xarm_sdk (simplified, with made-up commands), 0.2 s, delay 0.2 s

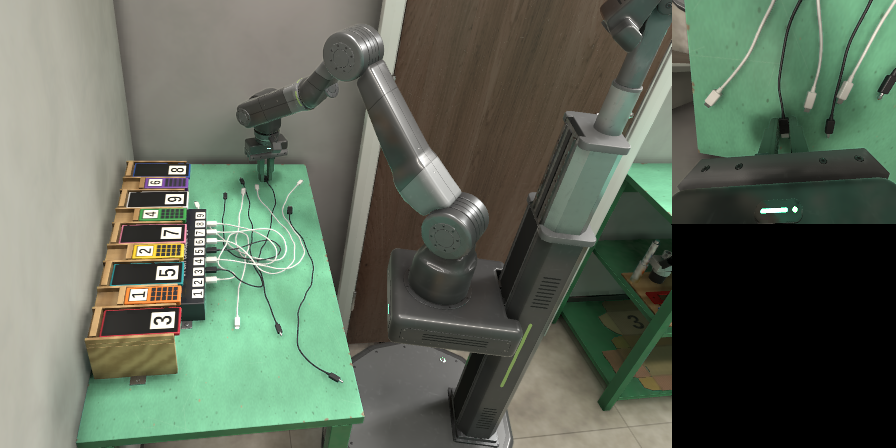R 539 -346 15, 0 0 -100, 85 52 0, 14. Camera 335 989 895, -1 -79 -61, -99 -7 11
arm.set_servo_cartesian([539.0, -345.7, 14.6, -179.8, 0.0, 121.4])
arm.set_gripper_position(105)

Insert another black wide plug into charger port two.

arm.set_servo_cartesian([538.9, -345.4, 41.6, -179.8, -0.1, 122.9])
arm.set_gripper_position(3)
